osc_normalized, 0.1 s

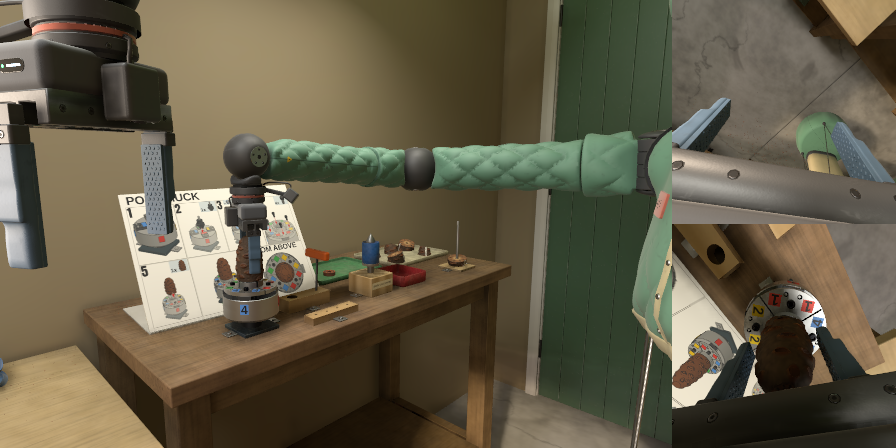R 873 41 135, 1 0 -100, -64 77 0, 68. L 705 567 294, 0 0 -100, 0 -100 0, 110. Base. Camera 447 827 350, 30 -94 -16, -95 -30 -1

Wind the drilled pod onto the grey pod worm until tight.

[0.000, 0.000, 0.000, 0.000, 0.000, 0.000, 0.49, 0.000, 0.000, 0.000, 0.000, 0.000, 0.000, -1.00, 0.000, 0.000, 0.000]
